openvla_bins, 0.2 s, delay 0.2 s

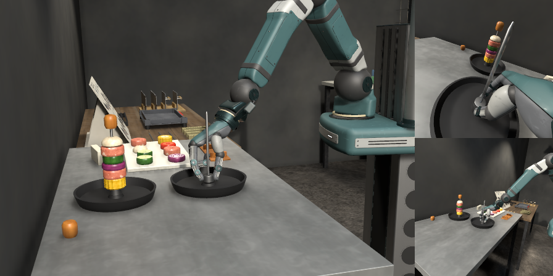R 0 89 1104, 8 97 -22, -99 5 -12, 10, tips 12 29 125, 16 62 125, 7 44 70. Base. Camera 1200, -3 -98 -21

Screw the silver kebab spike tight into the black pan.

128 128 128 128 128 128 46 124 128 128 132 128 128 128 128 128 128 128 128
